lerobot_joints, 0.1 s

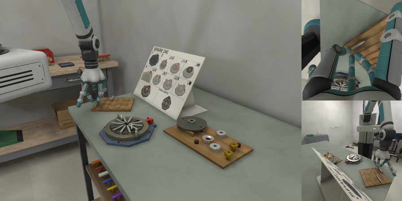R joints -24 55 95 -1 32 84, 556 215 52, -3 -2 -100, 50 -86 0, 14, tips 0 -15 147, 111 -36 131, 9 12 146, -9 12 147, -113 -36 129. Torso joints 856. Base. Camera -108 -552 433, 76 53 -37, 56 -83 -3
{"j1.pos": -23.5, "j2.pos": 54.7, "j3.pos": 95.4, "j4.pos": -0.7, "j5.pos": 31.8, "j6.pos": 84.0, "grip.pos": 9, "thumb_x.pos": 0.0, "thumb_y.pos": -15.0, "thumb_z.pos": 146.9, "index_x.pos": 111.0, "index_y.pos": -35.7, "index_z.pos": 131.1, "middle_x.pos": 8.7, "middle_y.pos": 11.9, "middle_z.pos": 146.1, "ring_x.pos": -8.5, "ring_y.pos": 11.7, "ring_z.pos": 146.9, "little_x.pos": -112.6, "little_y.pos": -36.4, "little_z.pos": 129.2, "t1.pos": 856.5, "forward.pos": 0.0, "left.pos": 0.0, "turn_left.pos": 0.0}

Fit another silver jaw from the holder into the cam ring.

{"j1.pos": -23.5, "j2.pos": 54.8, "j3.pos": 95.3, "j4.pos": -0.6, "j5.pos": 31.6, "j6.pos": 83.9, "grip.pos": 9, "thumb_x.pos": 0.0, "thumb_y.pos": -14.6, "thumb_z.pos": 146.5, "index_x.pos": 113.6, "index_y.pos": -36.4, "index_z.pos": 128.3, "middle_x.pos": 8.4, "middle_y.pos": 11.4, "middle_z.pos": 146.1, "ring_x.pos": -8.6, "ring_y.pos": 10.9, "ring_z.pos": 146.1, "little_x.pos": -112.7, "little_y.pos": -36.5, "little_z.pos": 129.1, "t1.pos": 856.4, "forward.pos": 0.0, "left.pos": 0.1, "turn_left.pos": 0.0}
